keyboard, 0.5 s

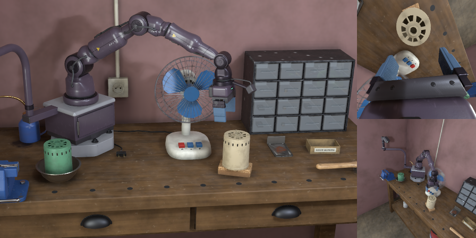R 165 711 1852, 8 100 -3, -37 0 -93, 94. Camera 923, 1 37 93, 100 -1 0

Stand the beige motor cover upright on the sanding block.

esc
